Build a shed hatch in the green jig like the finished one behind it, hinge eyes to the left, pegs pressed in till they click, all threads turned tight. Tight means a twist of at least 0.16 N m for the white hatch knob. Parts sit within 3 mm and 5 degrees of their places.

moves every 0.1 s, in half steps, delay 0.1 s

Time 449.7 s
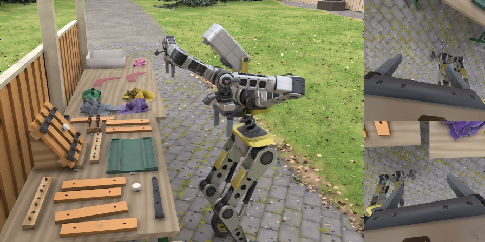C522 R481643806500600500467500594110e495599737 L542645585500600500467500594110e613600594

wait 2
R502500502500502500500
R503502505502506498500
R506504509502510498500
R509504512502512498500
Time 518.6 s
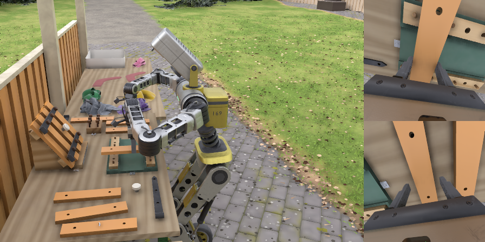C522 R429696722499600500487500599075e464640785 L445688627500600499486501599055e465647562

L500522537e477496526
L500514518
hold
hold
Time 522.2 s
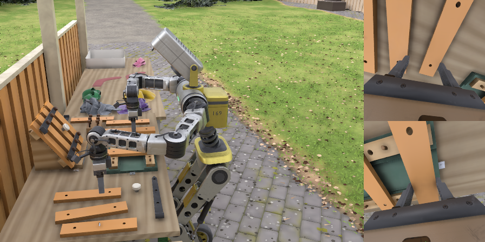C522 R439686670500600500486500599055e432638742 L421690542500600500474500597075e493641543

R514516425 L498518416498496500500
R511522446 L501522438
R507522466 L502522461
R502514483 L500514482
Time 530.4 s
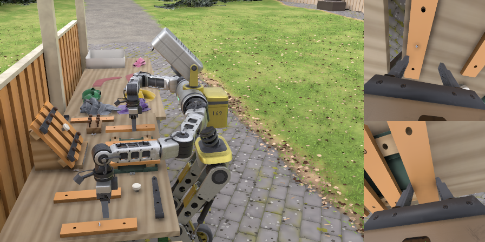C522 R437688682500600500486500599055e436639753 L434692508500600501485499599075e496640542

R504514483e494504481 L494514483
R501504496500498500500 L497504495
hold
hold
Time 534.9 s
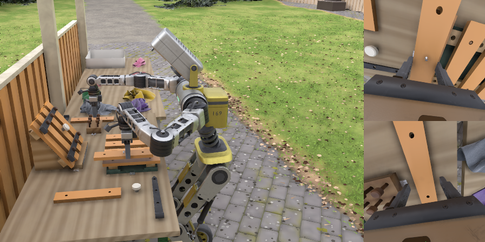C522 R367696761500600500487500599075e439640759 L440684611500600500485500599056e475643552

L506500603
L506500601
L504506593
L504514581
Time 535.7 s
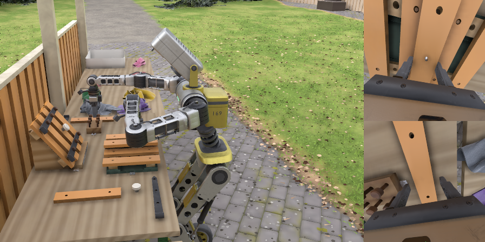C522 R367696761500600500487500599075e439640759 L443689645500600500485500599056e454646575

hold
hold
R500518498 L500504498498500502500
R499536496 L498510498
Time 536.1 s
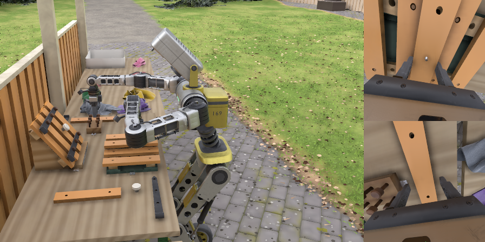C522 R367697761500600500487500599075e439641759 L443690646500600500485500599056e454647576

R500538498 L498512500
R498530500 L500510500
R500518500
R500510500 L500502500
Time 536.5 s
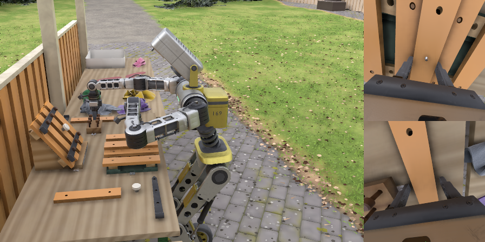C522 R367704760500600500487500599075e439644758 L443692646500600500485500599056e454648575

hold
hold
R500500500500500500460 L500500500500500500517
R500500500500500500460
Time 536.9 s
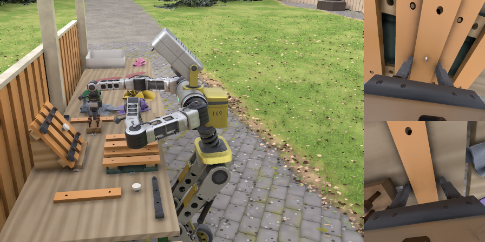C522 R367704760500600500487500599061e439644758 L443692646500600500485500599072e454648575

R500500500500500500460
R500500500500500500490
R500496500500500500490 L500496500
R503478497500500500490 L500478498
R507454492 L496456491e499468496
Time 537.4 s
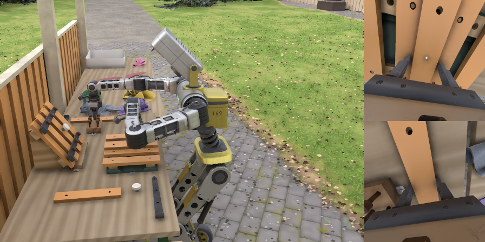C522 R367704760500600500487500599055e439643759 L442691646500600500485500599073e454647575

R518432478 L487452458e517444466
R529418463e521462538 L475460424500500500503e538452438
R537418453 L469480405e552478431
R543428445 L465498399e558498436
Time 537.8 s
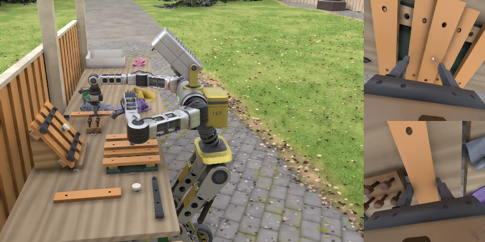C522 R371688755499600501487499599055e444636766 L438682634500600500485500599076e461638564

R553458435 L465508397
R559484425 L467514397
R562498421 L465516397
R564500418 L465514397
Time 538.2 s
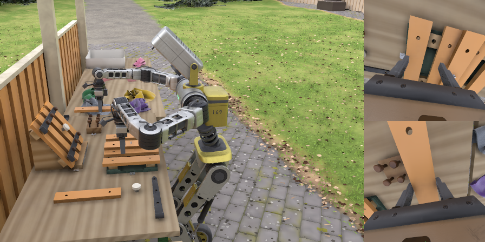C522 R382681742499600501487499599055e447634771 L432683614500600500485500599076e471639555

R566500420 L465514397
R564500418 L465514397
R564500418 L465514397
R564502418500498498500 L465514397
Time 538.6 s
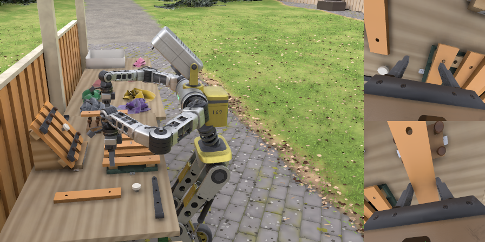C522 R397681722499600500487499599055e448635772 L423687588500600500485500599076e482641548

R564502418 L467512397
R564504418 L467514399
R564506420e477498470 L468518409
R562508421e475496462 L473522422
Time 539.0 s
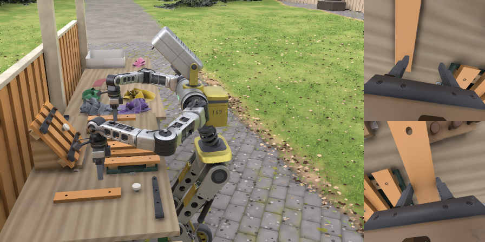C522 R412681703500600501486499599055e443636766 L415690566500600500485500599076e484641547

R562508421e474496455 L479526443e493502504
R562506421 L485524462500498500500e495500503
R562506421 L494512481e494498501
R562508421 L499506496
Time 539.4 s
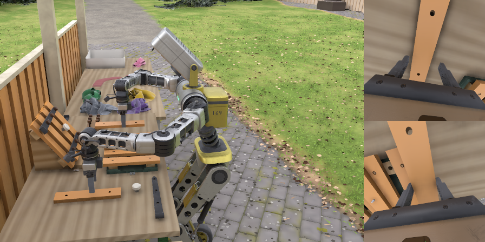C522 R426683686500600501486499599055e437636754 L411695554500600501484500599076e483642547

R558512428
R550518438
R535522455 L500500500
R523524472
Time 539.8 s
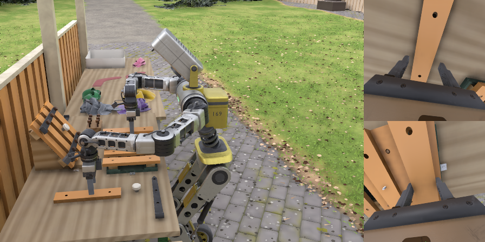C522 R437686672500600501486499599055e433637743 L411696554500600500484500599076e483642547

R512516487
hold
hold
hold
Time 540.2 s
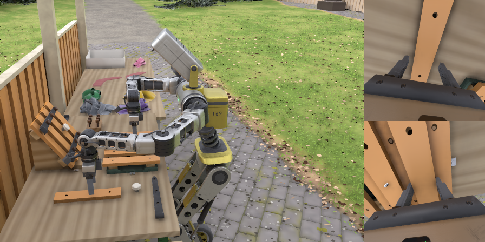C522 R440689668500600500486500599055e432639740 L411696554500600500484500599076e483642547

R498506500 L500518500
R498514500 L502534500
R500516500 L502536498
R500510500 L500530498
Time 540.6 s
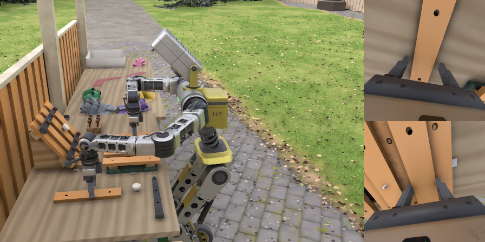C522 R439692668500600500486500599055e432640740 L411701554500600500484500599076e483644547

R500504500 L500520500
R500502500500500500517 L500510502500500500460
L500504502500500500460
L500500500500500500460
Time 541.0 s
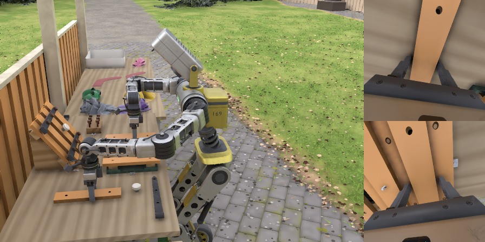C522 R439692668500600500486500599072e432641740 L411704554500600500484500599056e483645548

L500500500500500500490
R500496500 L500496502500500500490
R500476502 L504480507500500500490
R500454508500506500500 L508462517
R500442539500524500500e508464537 L522452542e505492495
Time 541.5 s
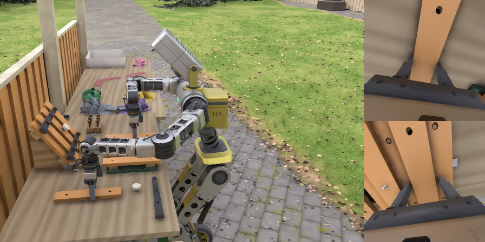C522 R439689668500600500487500599072e432638740 L412701555500600500484500599055e484644547

R501440571500542500476 L533452566e520484489
R501442588500552500500 L541460581
R502446594500554500500 L541470585
R503448596500556500500 L542476587
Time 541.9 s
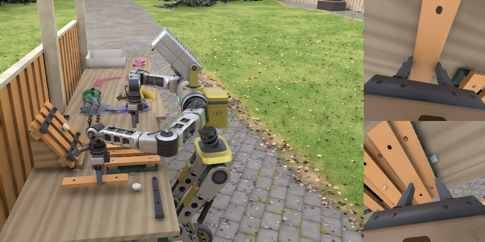C522 R440676684500600500519500598048e439631758 L419692570500600500484500599055e487641545

R503448598502556500500 L544478589500502500500
R503448596502556500500 L544478589
R502448594500556500500 L542480587
R501448596500556498500 L542482587
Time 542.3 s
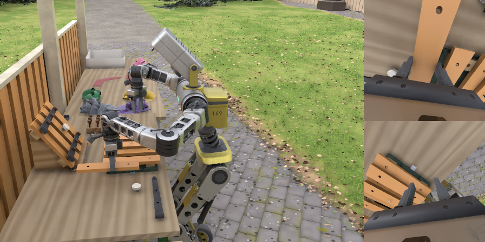C522 R440664705499600500559501581048e453628776 L429687589499600499485501599055e485641546

R501452598502558498500 L544484589e470492515
R502468600502560500500 L544490589e465492518
R502486602500560500500 L544498587
R501502598500556500500 L538506580502502500500
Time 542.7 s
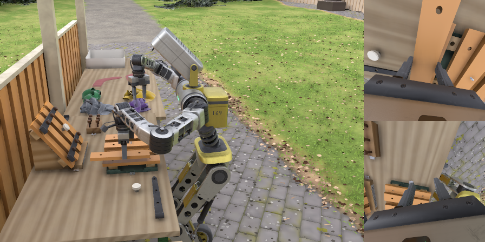C522 R441655727500600500588500547048e471629790 L439685609500600499485501599055e477640550

R501512586502550500500 L534512570
R501522561502536500500 L525522550
R500524539502524500500 L515524531
R500516518 L507516515
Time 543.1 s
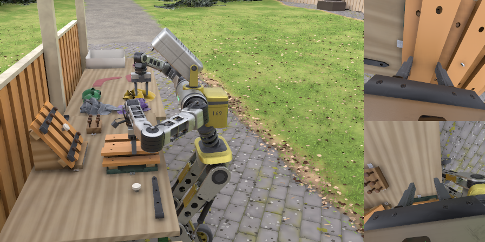C522 R441659744500600500599500515048e485633795 L446688622500600500486500599055e471642555

R499506504500502500500
hold
hold
L498504498
